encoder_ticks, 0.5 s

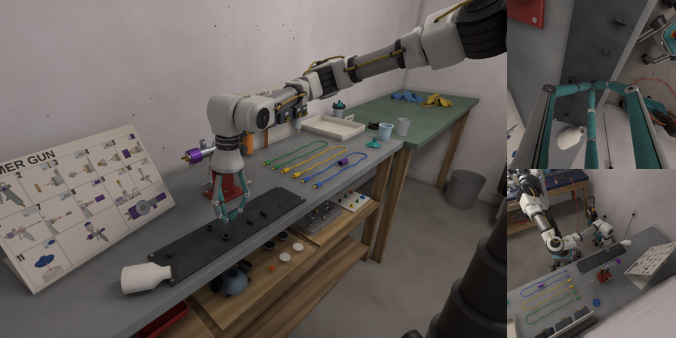R joints 48 57 -60 101 67 -82 -66, 570 -354 71, 8 5 -100, -25 97 2, 6, tips 0 -8 199, 8 5 199, -10 6 200. Torso joints 503. Base. Camera 671 247 530, -26 -85 -46, -96 30 -2
2598,2696,1363,3196,2806,1110,1297,6,0,-8,199,8,5,199,-10,6,200,503,0,0,2048

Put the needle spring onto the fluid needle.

2380,3098,1418,3526,2736,1591,1584,0,0,-1,197,-1,0,195,2,0,195,501,0,0,2048
